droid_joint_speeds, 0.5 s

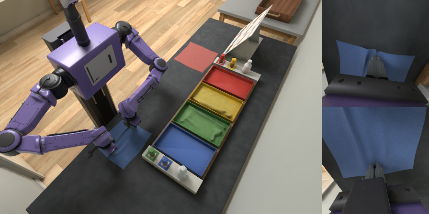R joints 88 80 73 130 -77 -89 -10, 369 -291 813, 0 0 -100, 100 -3 0, 7. L joints 63 2 98 92 22 119 134, 375 -103 813, 0 0 -100, 100 -3 0, 2. Torso joints 710. Base. Camera 821 -437 1800, -33 45 -83, 83 56 -3

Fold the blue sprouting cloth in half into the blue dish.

[0.09, 0.05, 0.04, 0.06, 0.14, -0.12, 0.03, 1.00, 0.08, 0.00, 0.03, 0.05, 0.04, 0.08, -0.01, 1.00, 0.001, 0.000, 0.000, 0.000]
